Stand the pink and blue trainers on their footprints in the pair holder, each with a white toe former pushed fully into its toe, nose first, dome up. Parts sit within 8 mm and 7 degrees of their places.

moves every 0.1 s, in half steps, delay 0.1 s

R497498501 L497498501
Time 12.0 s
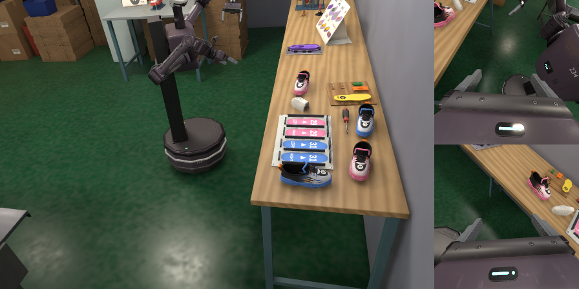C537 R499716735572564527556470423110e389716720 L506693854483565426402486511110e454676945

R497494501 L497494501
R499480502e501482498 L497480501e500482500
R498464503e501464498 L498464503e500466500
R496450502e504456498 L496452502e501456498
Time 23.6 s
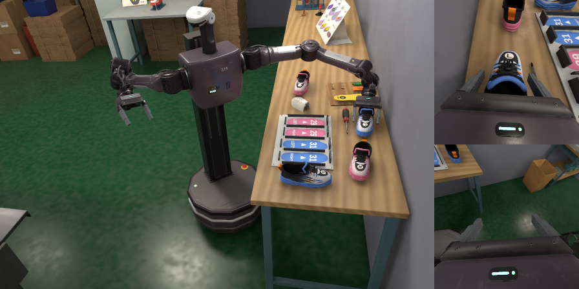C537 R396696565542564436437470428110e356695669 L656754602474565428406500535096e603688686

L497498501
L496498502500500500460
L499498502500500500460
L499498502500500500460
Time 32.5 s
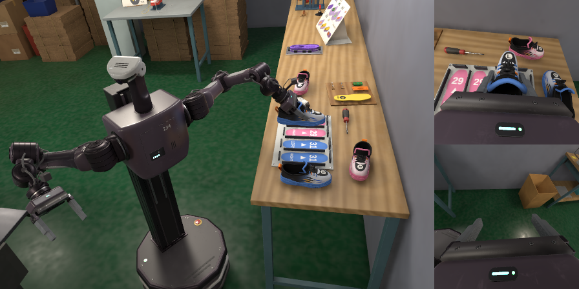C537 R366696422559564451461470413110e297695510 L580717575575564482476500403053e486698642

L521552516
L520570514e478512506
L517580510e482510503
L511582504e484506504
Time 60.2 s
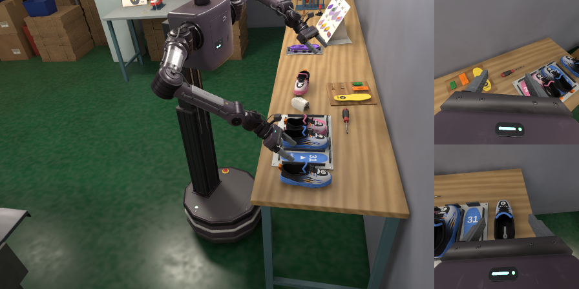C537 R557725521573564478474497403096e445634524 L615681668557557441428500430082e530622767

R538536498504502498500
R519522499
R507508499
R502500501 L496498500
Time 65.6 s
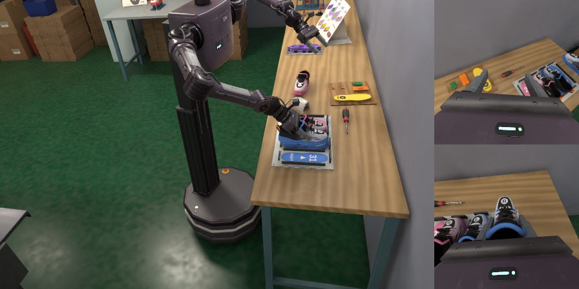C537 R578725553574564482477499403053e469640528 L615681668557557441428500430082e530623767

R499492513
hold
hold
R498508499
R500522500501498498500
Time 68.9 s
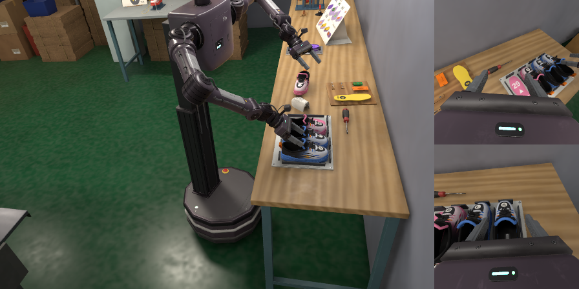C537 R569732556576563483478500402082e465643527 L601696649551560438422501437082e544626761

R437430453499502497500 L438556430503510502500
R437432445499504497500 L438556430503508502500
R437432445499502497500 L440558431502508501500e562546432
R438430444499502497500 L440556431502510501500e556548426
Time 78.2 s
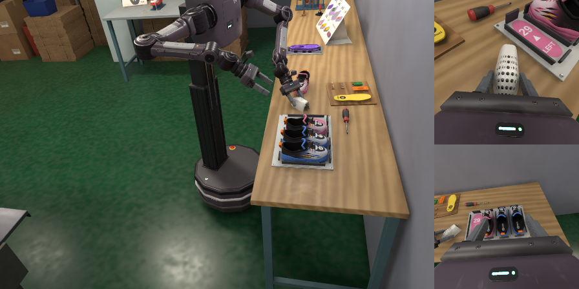C537 R539681581579557477472500404082e411631611 L590759671538564434413500450056e582668776

hold
L499498502500504500496
L499496502500508500500e508488498
L499496502500516500500
L499498502500524500500
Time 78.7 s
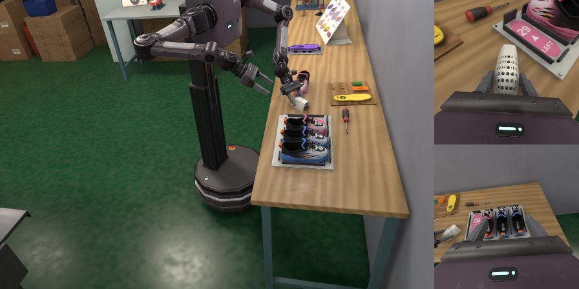C537 R539681581579557477472500404082e411631611 L590759670535564432411500454056e583667776

L501498503500530500500
L499498502500534500500
L498500503500536500500
L498500503499536502500
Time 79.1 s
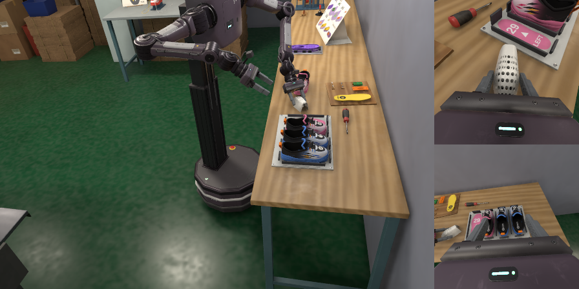C537 R539681581579557477472500404082e411631611 L590759670518564426403500476056e585662777

L499498502500536500500
L497498501500536500500
L496498502500536500500
L498498503500536500500
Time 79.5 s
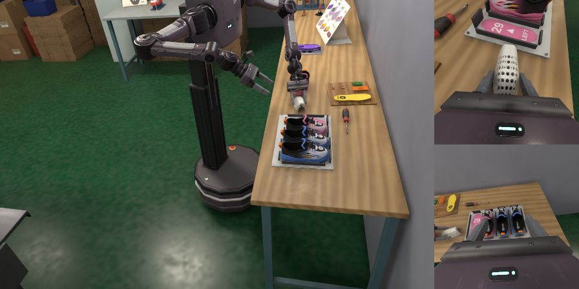C537 R539681581579557477472500404082e411631611 L589759670497564423400500504056e588658775

L499500502500536500500
L499498502500536500500
L498498503500536500500
L498498503500536500500
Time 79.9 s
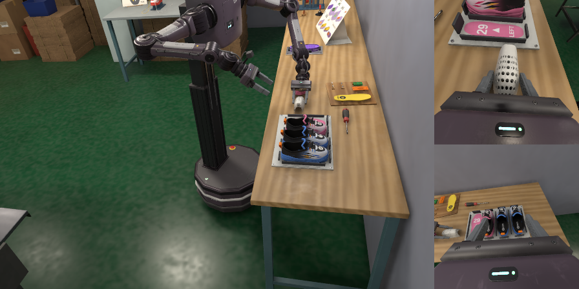C537 R539681581579557477472500404082e410631611 L589759671476564427405500531056e590655770

L499500502500534500500
L499498502500534500500
L498498503500536500500
L498498503500536500500
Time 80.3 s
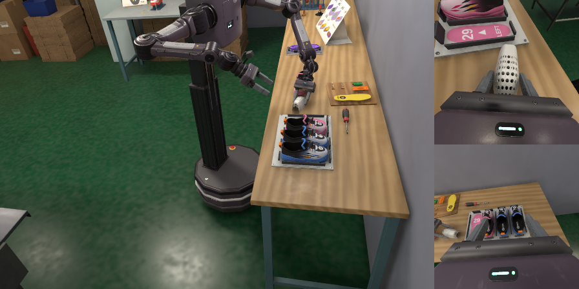C537 R539681581579557477472500404082e410631611 L589759671458564436417500555056e592654761

L499498502500530500500
L499500502500526500500
L498502503500518500500
L498500503500510500526
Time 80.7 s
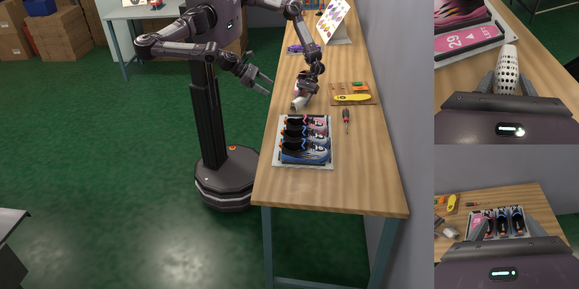C537 R539681581579557477472500404082e410631611 L589759671444564447431500572056e591653751

L500500504
hold
hold
hold
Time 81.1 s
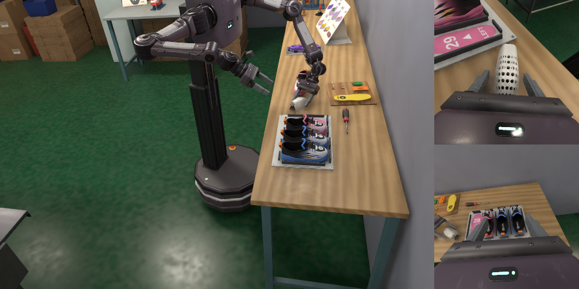C537 R539681581579557477472500404082e410631611 L589759671443564449433499574082e591654749

hold
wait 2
L501490505
L505482507
L511466513
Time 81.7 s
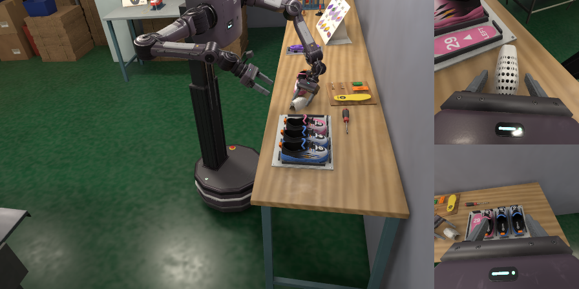C537 R539681581579557477472500404082e410631611 L589758671443564449433500574082e591653749

L516452521500500500514
L521442528500498500500
L521438540500494500500
L520440553498488499500
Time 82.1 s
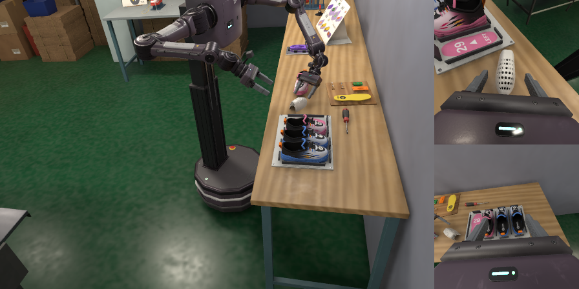C537 R539681581579557477472500404082e410631611 L593747676444564448432500573084e595645755

L516444564500484500500e500462592
L514448572500482500500e493476602
L515452578500480500500e485474599
L513464581499478502500e474482598
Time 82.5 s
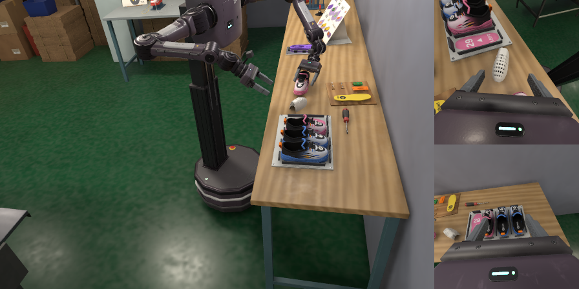C537 R539681581579557477472500404082e410631611 L597736690452565441423500564096e595636775

L515478582499476502500e465492593
L515496587500476500500
L515506587500476500500
L514514580500476500500
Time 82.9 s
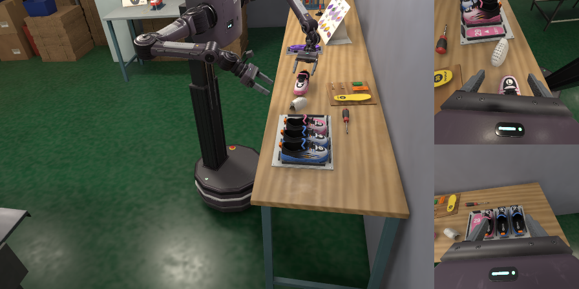C537 R539681581579557477472500404082e410631611 L600732708463565433413500548096e587633796

L511514569500480500500
L508510551500486500500
L504506530500492500500e485508519
L502502513
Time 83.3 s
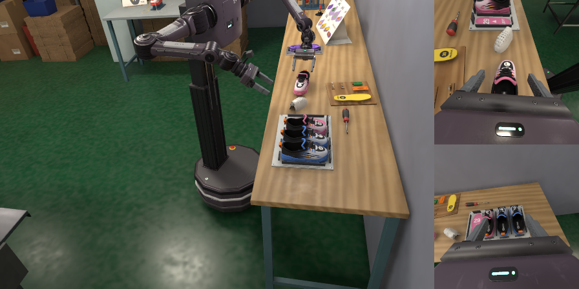C537 R539681581579557477472500404082e411631610 L602735722473565429407501536096e580633807

hold
hold
hold
hold
hold
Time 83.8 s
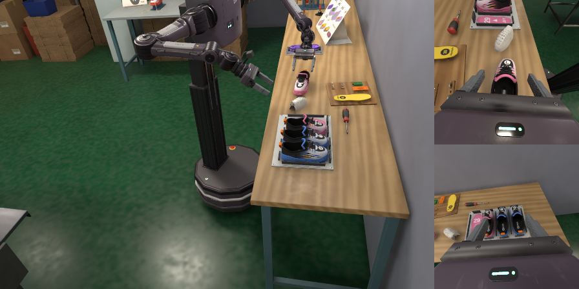C537 R539681581579557477472500404082e411631610 L603735723473565429407500536096e578633809

hold
L497498498
hold
hold
hold
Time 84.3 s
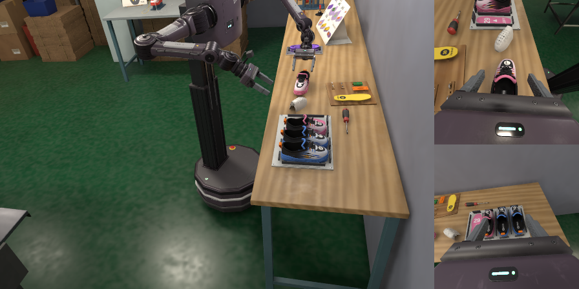C537 R539681581579557477472500404082e411631610 L603735722473565429407500536096e579633809

L498506499
L496514495
L494528490499500502500
L493540484
L492546482
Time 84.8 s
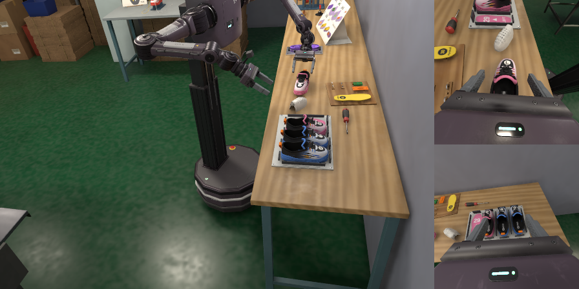C537 R539681581579557477472500404082e411631610 L602738721473564428407500536096e580635806

L492548482
L491542483
L492536486
L494526490
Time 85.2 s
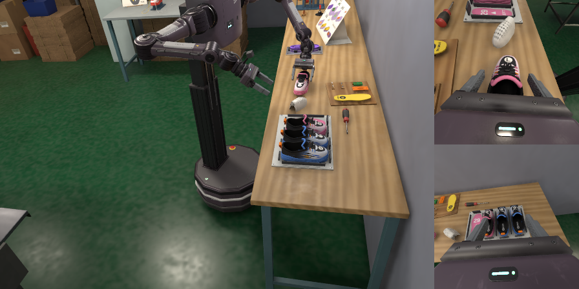C537 R540681581579557477472500404082e411631611 L601749716472564428407500536096e584641800

L495520493
L496514495
L498506496
L500502500
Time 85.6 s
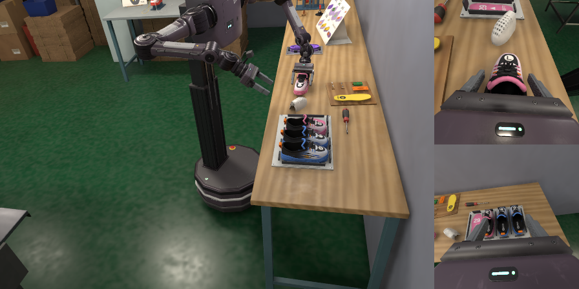C537 R539681581579557477472500404082e411631611 L600754714472564428407500536096e585645797

L499500502
hold
L497498501500500500460
L499498502500500500460
L499500502500500500460
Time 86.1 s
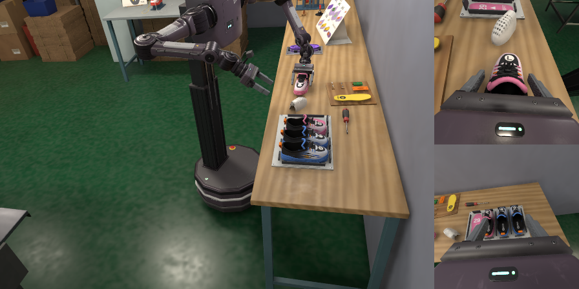C537 R539681581579557477472500404082e411631611 L600754714472564428407500536096e585645796

hold
L497498501500500500460
L499498502500500500469
hold
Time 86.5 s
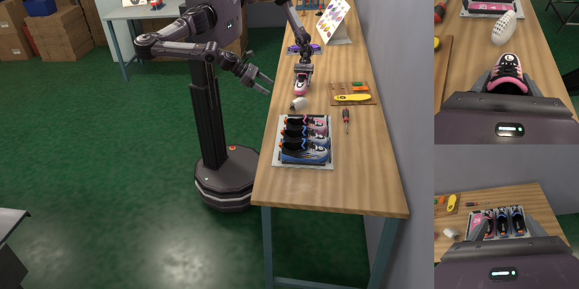C537 R539681581579557477472500404082e411631611 L600754714472564428407500536068e585645796

hold
hold
hold
hold
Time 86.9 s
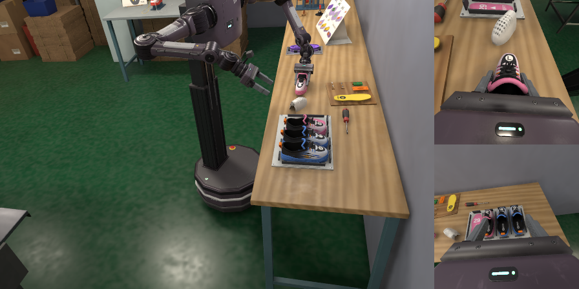C537 R539681581579557477472500404082e411631611 L600754714472564428407500536057e585645796

hold
hold
R503504511500496500473 L497490501
R509514521500492500500 L497478501
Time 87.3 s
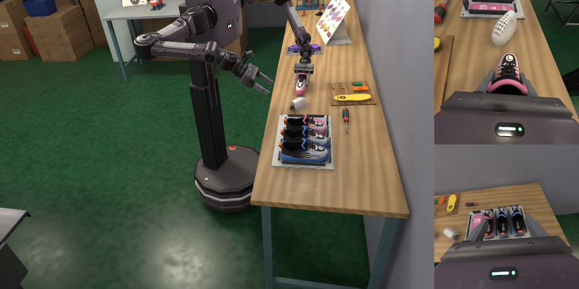C537 R540681581579557478473500404082e411631610 L600754714472564428407500536054e585645796

R518528538500488500500 L500458500
R525540553500482500500 L502440501500498500500
R530550568500474500500 L508430498500492500500
R534556577498472499500 L519426495498486499500
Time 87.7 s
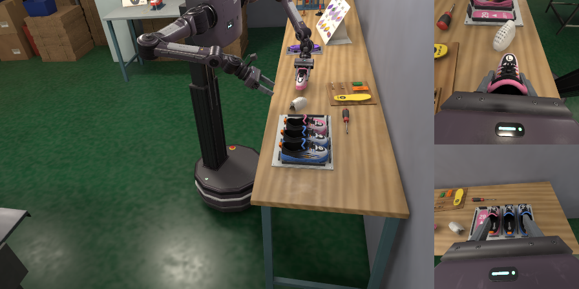C537 R544688590581558487484500401064e414629607 L600744714474564428406500534053e583640801

R537560581500472500500 L531428490498478499500
R538562579501470498500 L539430488500470500500
R538560579501470498500 L542434487500468500500
R535560580500470500500 L545436486500466500500
